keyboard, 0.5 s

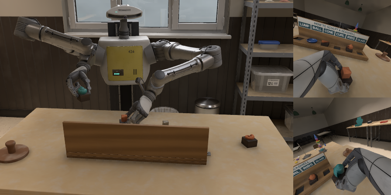R -291 440 1198, 43 65 -63, -83 0 -56, 25, tips 14 21 134, 16 75 136, 7 49 68, -11 47 60. L -99 572 1188, -74 66 -14, -20 -1 98, 27, tips 13 -19 134, 16 -79 136, 7 -47 80, -11 -44 72. Base. Camera 601, 0 36 93, 100 1 0

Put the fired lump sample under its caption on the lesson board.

R> x15 L> a1 x17 thumb 0 -11 -3 index 2 13 -5 middle -1 0 -3 ring -1 0 -3
